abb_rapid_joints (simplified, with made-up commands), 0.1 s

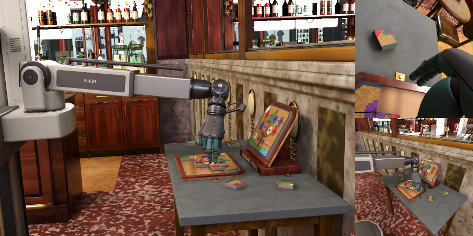R joints 17 83 183 -29 -93 104, 637 -270 70, 1 11 -99, -51 -85 -10, 64, tips 14 8 122, 24 87 123, 7 87 123, -8 31 76, -18 32 66. Torso joints 597. Base. Camera 312 -1484 410, 16 97 -16, 98 -17 -4
MoveAbsJ [16.9,83.0,182.7,-29.4,-93.5,104.0], v10, fine, tool0;
g_MoveTo 63.9;
Set_thumb [14.3,7.9,122.2];
Set_index [23.8,86.9,123.0];
Set_middle [6.6,86.7,123.1];
Set_ring [-8.2,30.9,76.1];
Set_little [-17.9,31.5,65.9];
Set_torso [596.9];
Set_base [0.0,0.0,0.0];

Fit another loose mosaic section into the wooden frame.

MoveAbsJ [20.4,83.1,241.8,-30.5,-99.9,114.0], v1500, fine, tool0;
Set_thumb [15.3,7.9,122.2];
Set_index [23.7,86.2,123.0];
Set_middle [6.6,87.4,123.1];
Set_ring [-9.2,31.6,77.3];
Set_little [-17.9,32.5,70.7];
Set_base [0.0,0.2,0.0];
